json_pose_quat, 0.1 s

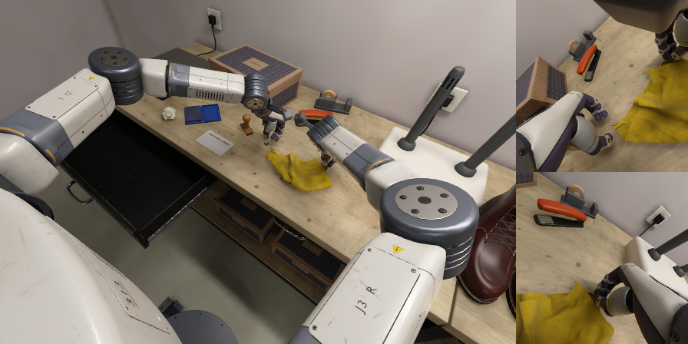R 724 -64 936, 0 3 -100, 97 -23 -1, 0, tips 16 43 123, 23 54 125, 7 54 125, -10 42 56, -22 42 51. L 690 136 949, -15 1 -99, -99 6 15, 31, tips 15 -24 124, 24 -70 125, 6 -70 125, -10 -40 66, -21 -39 60. Base. Camera 167 -186 1510, 52 37 -77, 61 -79 3
{"right": {"position": [0.724, -0.064, 0.936], "rotation": [0.012, -0.784, -0.621, -0.009], "gripper": 0.000, "thumb": [0.016, 0.043, 0.123], "index": [0.023, 0.054, 0.125], "middle": [0.007, 0.054, 0.125], "ring": [-0.010, 0.042, 0.056], "little": [-0.022, 0.042, 0.051]}, "left": {"position": [0.690, 0.136, 0.949], "rotation": [0.052, 0.685, -0.725, -0.054], "gripper": 0.031, "thumb": [0.015, -0.024, 0.124], "index": [0.024, -0.070, 0.125], "middle": [0.006, -0.070, 0.125], "ring": [-0.010, -0.040, 0.066], "little": [-0.021, -0.039, 0.060]}, "base": [0.000, 0.000, 0.000]}

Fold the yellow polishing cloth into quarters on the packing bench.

{"right": {"position": [0.726, -0.065, 0.936], "rotation": [0.052, -0.805, -0.590, -0.034], "thumb": [0.016, 0.052, 0.120], "index": [0.022, 0.050, 0.123], "middle": [0.006, 0.049, 0.122], "ring": [-0.010, 0.043, 0.056]}, "left": {"position": [0.688, 0.127, 0.931], "rotation": [0.011, 0.694, -0.719, -0.010], "middle": [0.006, -0.069, 0.125], "little": [-0.021, -0.039, 0.059]}}
